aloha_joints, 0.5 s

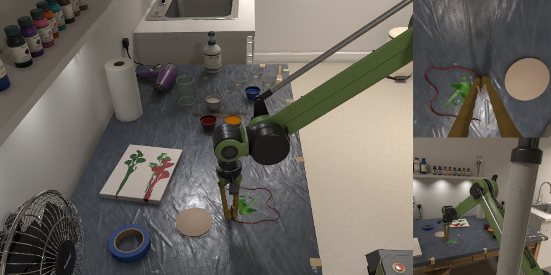R joints -9 52 124 1 90 75, 907 142 17, -1 3 -100, 91 41 0, 0. Torso joints 184. Camera 863 920 881, 10 -79 -60, -99 -9 -5
[-0.155, 0.901, 2.161, 0.026, 1.565, 1.305, 0.00, 0.184]

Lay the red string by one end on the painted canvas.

[-0.118, 0.857, 2.156, 0.027, 1.566, 1.326, 0.00, 0.184]
